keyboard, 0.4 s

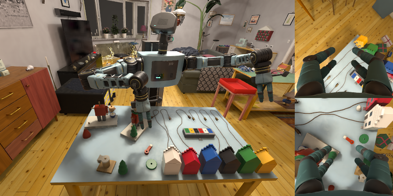R 12 426 515, 17 99 1, 10 -1 -100, 57, tips 18 -37 130, 19 36 131, -19 36 131, -19 -36 131. L 637 307 596, 26 88 -39, -68 -12 -72, 39, tips 19 27 131, 19 -28 131, -19 -27 131, -19 27 131. Base. Camera 607, 2 49 87, 100 -5 0

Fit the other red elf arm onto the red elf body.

R> d3 f19 s10 i2 e23 j9
